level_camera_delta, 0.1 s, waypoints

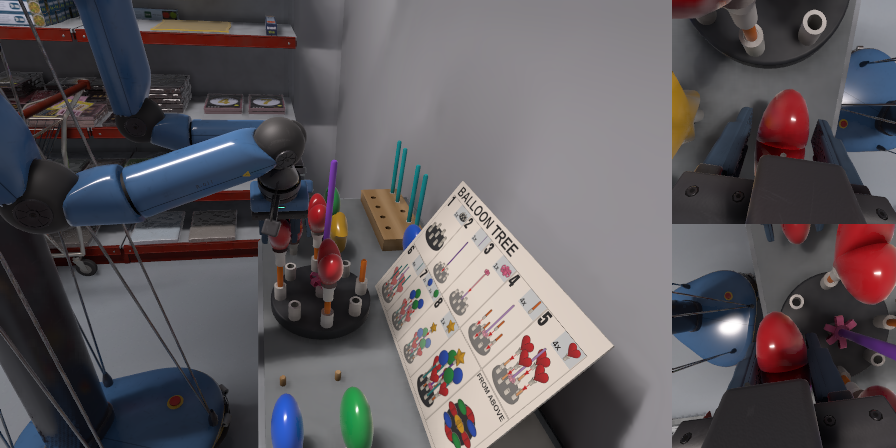R -82 438 656, -5 94 34, 99 0 16, 44. L -71 546 827, 7 91 -42, -99 0 -16, 63. Base. Camera 622, 3 53 85, 100 -6 0

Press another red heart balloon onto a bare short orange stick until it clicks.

R500516500500500500493 L501501501500500500500 B500500500
